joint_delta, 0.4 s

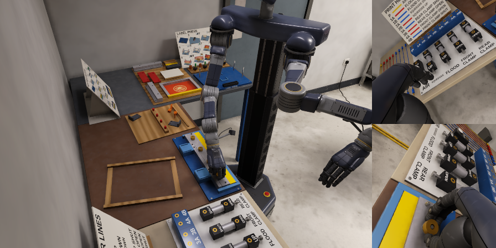R joints -22 35 -20 56 24 -54 -22, 514 138 55, 0 0 -100, 55 83 0, 15, tips 13 32 124, 25 62 126, 6 62 125, -9 40 58, -21 41 53. L joints 26 87 90 72 -54 -107 -116, 401 560 273, 0 0 -100, -92 38 0, 96, tips 15 12 123, 21 -106 124, 4 -106 125, -13 -107 122, -28 -104 102. Torso joints 734. Base. Camera 1257 632 1014, -58 -55 -60, -68 73 -1

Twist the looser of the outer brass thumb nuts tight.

R479483506526409506640485t507534484i496479491m499484493r499502498l500501498 L501500500499500500500500 B500500500
